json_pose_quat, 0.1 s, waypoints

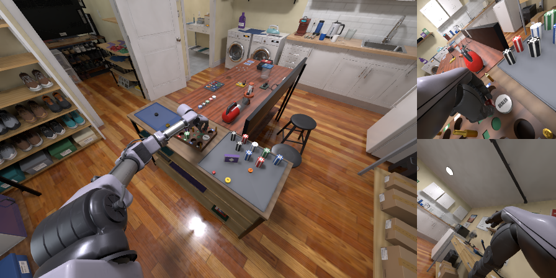R 317 -250 189, 88 0 -47, 47 0 88, 96, tips 15 -12 123, 26 105 124, 5 106 125, -16 106 122, -40 102 103. L 509 656 104, 0 -1 -100, -98 -21 0, 11, tips 15 -33 124, 22 -60 126, 5 -60 125, -12 -43 55, -28 -39 51. Base. Head 59 48. Camera 200 68 759, 34 57 -75, 86 -51 0
{"right": {"position": [0.317, -0.250, 0.189], "rotation": [0.363, 0.607, 0.606, 0.363], "gripper": 0.096, "thumb": [0.015, -0.012, 0.123], "index": [0.026, 0.105, 0.124], "middle": [0.005, 0.106, 0.125], "ring": [-0.016, 0.106, 0.122], "little": [-0.040, 0.102, 0.103]}, "left": {"position": [0.509, 0.656, 0.104], "rotation": [0.001, 0.779, -0.627, 0.004], "gripper": 0.011, "thumb": [0.015, -0.033, 0.124], "index": [0.022, -0.060, 0.126], "middle": [0.005, -0.060, 0.125], "ring": [-0.012, -0.043, 0.055], "little": [-0.028, -0.039, 0.051]}, "base": [0.000, 0.000, 0.000], "head": [1.034, 0.841]}

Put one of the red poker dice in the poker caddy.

{"right": {"position": [0.318, -0.250, 0.190], "rotation": [0.362, 0.611, 0.605, 0.361]}, "left": {"position": [0.504, 0.712, 0.094], "rotation": [-0.002, 0.831, -0.557, -0.001], "gripper": 0.000, "thumb": [0.016, -0.044, 0.121], "index": [0.021, -0.053, 0.124], "middle": [0.005, -0.054, 0.123], "ring": [-0.012, -0.042, 0.056], "little": [-0.027, -0.039, 0.052]}, "head": [1.031, 0.841]}
